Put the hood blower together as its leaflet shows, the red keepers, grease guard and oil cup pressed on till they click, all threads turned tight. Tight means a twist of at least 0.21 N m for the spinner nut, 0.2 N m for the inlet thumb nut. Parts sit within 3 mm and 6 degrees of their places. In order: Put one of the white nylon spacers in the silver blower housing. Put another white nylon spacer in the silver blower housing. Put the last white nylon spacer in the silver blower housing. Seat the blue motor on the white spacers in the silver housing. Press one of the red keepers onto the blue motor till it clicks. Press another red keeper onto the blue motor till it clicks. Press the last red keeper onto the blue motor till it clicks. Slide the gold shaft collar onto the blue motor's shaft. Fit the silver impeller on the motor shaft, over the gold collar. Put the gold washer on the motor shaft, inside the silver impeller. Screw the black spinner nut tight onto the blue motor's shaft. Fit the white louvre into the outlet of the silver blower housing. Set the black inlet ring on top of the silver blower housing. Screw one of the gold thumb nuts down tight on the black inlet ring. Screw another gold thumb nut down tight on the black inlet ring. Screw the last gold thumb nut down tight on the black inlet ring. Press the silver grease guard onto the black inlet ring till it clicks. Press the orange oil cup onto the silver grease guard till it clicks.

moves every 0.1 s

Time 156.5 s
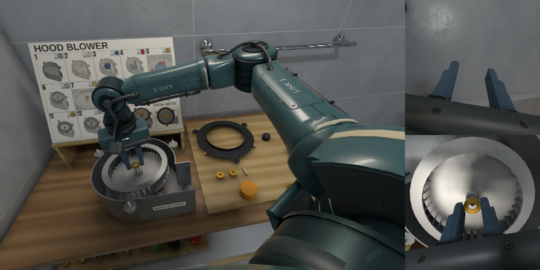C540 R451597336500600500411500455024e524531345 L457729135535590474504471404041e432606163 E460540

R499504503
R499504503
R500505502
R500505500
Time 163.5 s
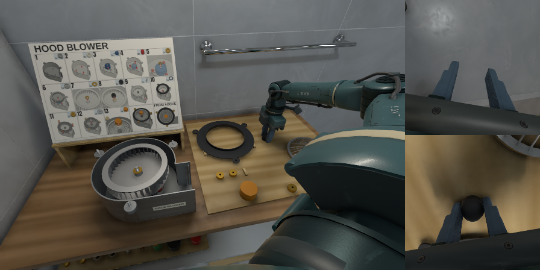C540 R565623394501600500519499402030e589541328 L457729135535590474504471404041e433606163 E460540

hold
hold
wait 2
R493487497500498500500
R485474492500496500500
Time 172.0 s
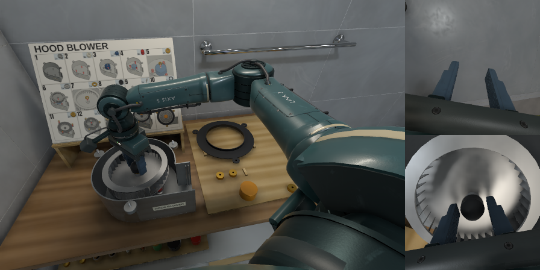C540 R451603337500600500418500557041e525540345 L457729135535590474504471404041e433606163 E460540

R500499500500446501500
R500499500500446501500e500496500
R500500500501446501500
R499500500501446501500
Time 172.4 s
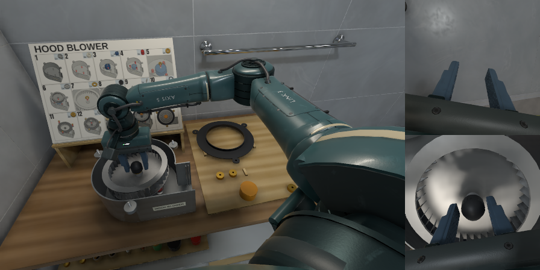C540 R451602337499600500405499470041e525540345 L457729135535590474504471404041e433606163 E460540

R499500500500446500500
R500500500500446500500
R500500500500446501500
R500500500501446501500
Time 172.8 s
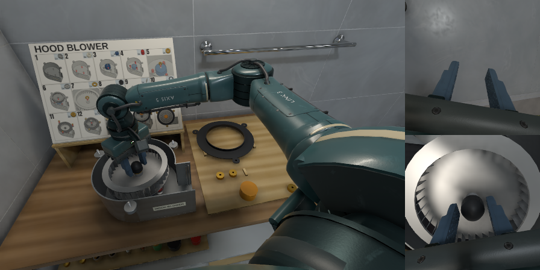C540 R451602337500600499448499415041e525540345 L457729135535590474504471404041e433606163 E460540

R500500500501446500500
R500500499500446500500
R500499500500446500500e499496500
R500499500500446501500
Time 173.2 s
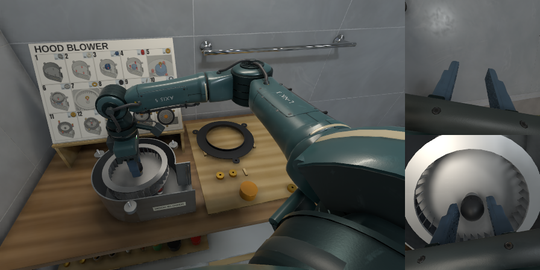C540 R451602336501600500536499407041e524540345 L457729135535590474504471404041e433606163 E460540

R500500500500446501500
R500500500500446500500
R500500500501447500500
R500500500501446501500
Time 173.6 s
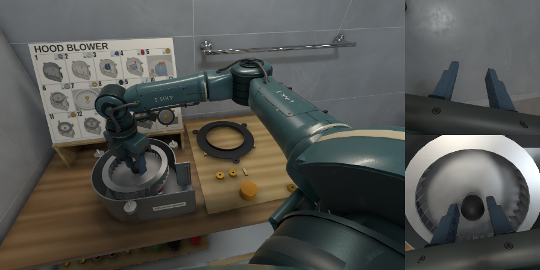C540 R451602336501600500592499461041e524540345 L457729135535590474504471404041e433606163 E460540

R500500500500446501500
R500499500500446500500
R500500500500446500500e499496500
R500500500500446500500
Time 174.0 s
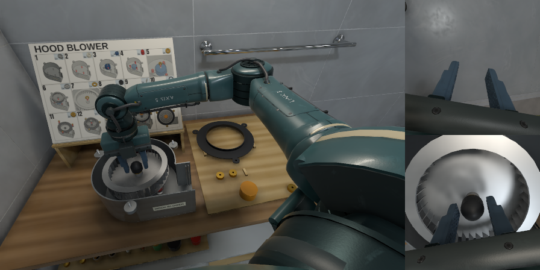C540 R451602336500600500591500541041e525539345 L457729135535590474504471404041e433606163 E460540

R500499500501446500500
R500499500501446501500
R500500500500446500500
R500500500500450500500
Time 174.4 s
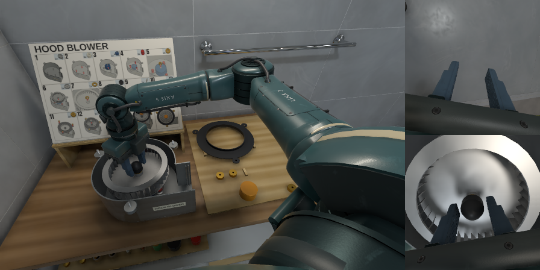C540 R451602336500600501532499595041e525539345 L457729135535590474504471404041e433606163 E460540

R500500500500469500500
hold
hold
R500500500500500500500
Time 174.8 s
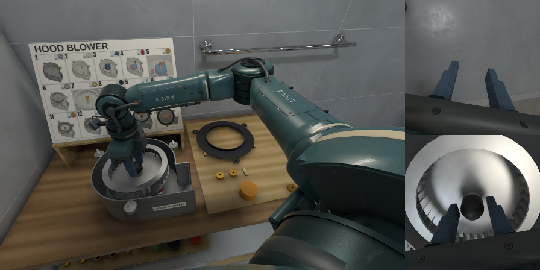C540 R451602336500600500505500600041e525539345 L457729135535590474504471404041e433606163 E460540

hold
hold
R500500500500511500479
R500500500500524500500
R500500500500538500500
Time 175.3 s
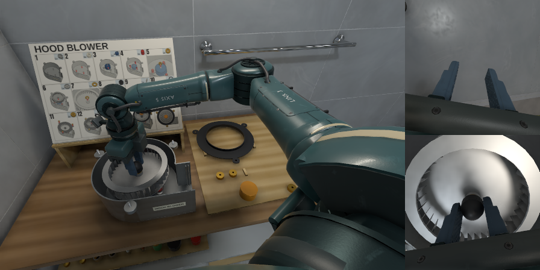C540 R451602336500600501522499598031e525539345 L457729135535590474504471404041e433606163 E460540

R500500500500548500500e499498500
R500500500500552500500
R500500500499553499500
R500500500499553499500
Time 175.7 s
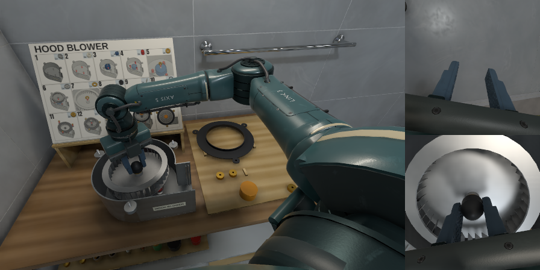C540 R451602336500600501583499556030e525539345 L457729135535590474504471404041e433606163 E460540

R500500500500553500500
R500500500500553500500
R500500500499553500500e500498501
R500500500499553500500
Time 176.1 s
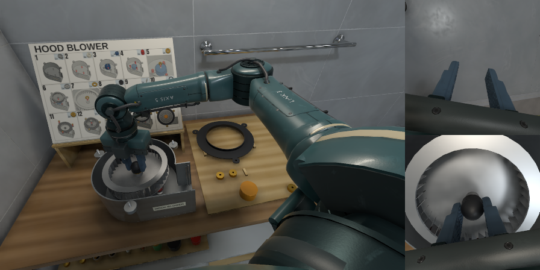C540 R451602336500600501598500480030e524539345 L457729135535590474504471404041e433606163 E460540

R500500500499553499500
R500500500499553499500
R501500500499553500500
R501500500499553499500
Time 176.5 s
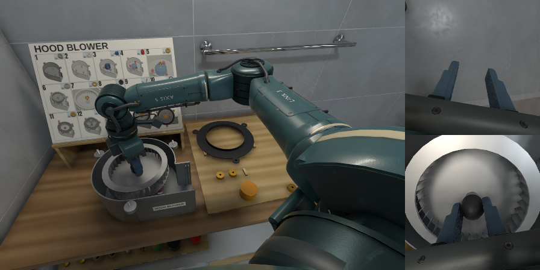C540 R451602336500600500554500416030e525539345 L457729135535590474504471404041e433606163 E460540

R500500500499553499500
R500500500499553499500
R500500500499553499500e500498500
R501500500499553500500
